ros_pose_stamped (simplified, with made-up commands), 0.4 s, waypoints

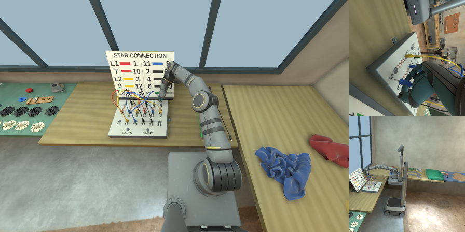R 528 262 77, 20 49 -85, -97 19 -12, 1, tips 14 27 89, 16 45 92, 6 38 53. Base. Head 0 57. Camera 10 159 664, 54 0 -84, 0 -100 0
pose: {position: {x: 0.5278, y: 0.2617, z: 0.0767}, orientation: {x: -0.623, y: 0.732, z: 0.129, w: 0.243}}
gripper: {position: 0.0015}
thumb: {thumb_x: 0.0142, thumb_y: 0.0274, thumb_z: 0.0894}
index: {index_x: 0.0163, index_y: 0.0447, index_z: 0.0920}
middle: {middle_x: 0.0056, middle_y: 0.0383, middle_z: 0.0527}
base: {forward: 0.0000, left: 0.0000, turn_left: 0.000}
head: {pan: -0.002, tilt: 0.999}

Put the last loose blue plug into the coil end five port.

pose: {position: {x: 0.5070, y: 0.3009, z: 0.0727}, orientation: {x: -0.562, y: 0.739, z: 0.221, w: 0.298}}
gripper: {position: 0.0000}
thumb: {thumb_x: 0.0170, thumb_y: 0.0388, thumb_z: 0.0844}
index: {index_x: 0.0180, index_y: 0.0328, index_z: 0.0839}
middle: {middle_x: 0.0056, middle_y: 0.0378, middle_z: 0.0531}
base: {forward: 0.0000, left: -0.0001, turn_left: 0.000}
head: {pan: -0.003, tilt: 0.999}
